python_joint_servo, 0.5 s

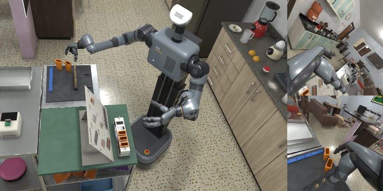R joints -20 43 19 114 12 -86 92, 391 -615 1060, 26 1 -97, -3 -100 -2, 54, tips 17 -2 124, 28 93 125, 6 44 75, -13 40 67. L joints 15 20 18 135 54 -76 81, 555 217 1363, 34 -93 -16, -92 -36 14, 96, tips 17 13 122, 29 -106 123, 6 -107 125, -18 -107 121. Torso joints 822. Base. Camera 1258 572 2351, -58 -33 -75, -65 74 17
right.servo_j([-0.357, 0.744, 0.337, 1.985, 0.206, -1.499, 1.605])
right.gripper.move(0.054)
right.move_thumb(0.017, -0.002, 0.124)
right.move_index(0.028, 0.093, 0.125)
right.move_middle(0.006, 0.044, 0.075)
right.move_ring(-0.013, 0.040, 0.067)
left.servo_j([0.265, 0.345, 0.311, 2.360, 0.940, -1.332, 1.405])
left.gripper.move(0.096)
left.move_thumb(0.017, 0.013, 0.122)
left.move_index(0.029, -0.106, 0.123)
left.move_middle(0.006, -0.107, 0.125)
left.move_ring(-0.018, -0.107, 0.121)
torso.move(0.822)
base.move(0.000, 0.000, 0.000)

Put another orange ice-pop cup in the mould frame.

right.servo_j([-0.331, 0.727, 0.313, 1.812, 0.160, -1.366, 1.627])
right.move_middle(0.006, 0.043, 0.074)
right.move_ring(-0.013, 0.040, 0.066)
left.servo_j([0.264, 0.345, 0.312, 2.360, 0.940, -1.332, 1.405])
